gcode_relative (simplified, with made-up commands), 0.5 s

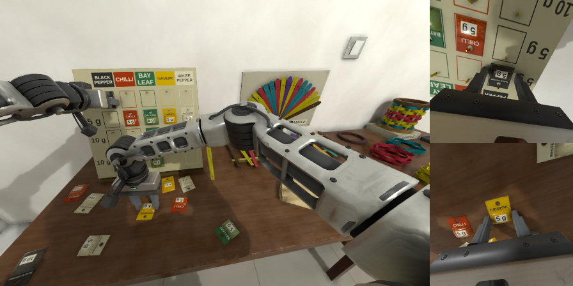R 465 44 13, 0 0 -100, 37 93 0, 45. L 714 105 279, 91 -24 -35, 26 97 0, 58. Base. Camera 122 -37 420, 77 -35 -53, -41 -91 0

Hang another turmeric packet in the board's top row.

T1 G91 G1 X1.0 Y-0.4 Z24.6 A0.0 B-1.2 C-1.5 S41.2
T2 G91 G1 X-28.1 Y9.6 Z7.2 A-2.2 B1.1 C1.0 S58.3
